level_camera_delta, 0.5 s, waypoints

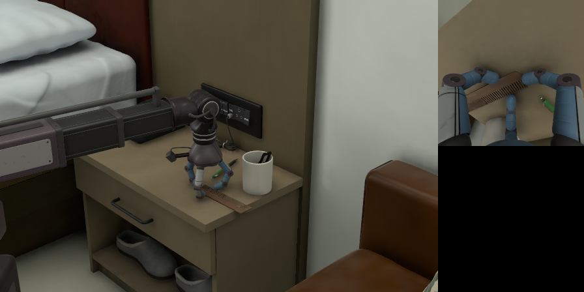R -45 932 1682, 0 100 0, 28 0 96, 44, tips 0 -31 132, 25 14 131, -26 15 132. Camera 1431, 0 43 90, 100 1 0

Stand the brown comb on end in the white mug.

R500457500500500500483t500503500i498498500m503497499
